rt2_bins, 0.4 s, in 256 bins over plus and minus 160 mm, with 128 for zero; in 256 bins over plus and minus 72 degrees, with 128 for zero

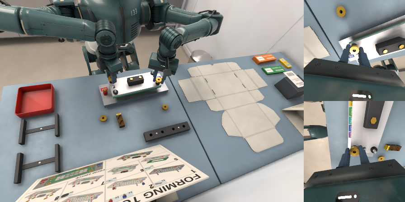R 343 -126 937, 0 2 -100, 97 22 1, 26. L 420 63 938, 0 0 -100, -63 -78 0, 26. Base. Camera 769 -237 1440, -43 36 -83, 45 88 16

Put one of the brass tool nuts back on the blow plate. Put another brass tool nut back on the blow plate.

0 128 127 128 129 127 142 160 128 128 128 128 128 142 160 128 128 128
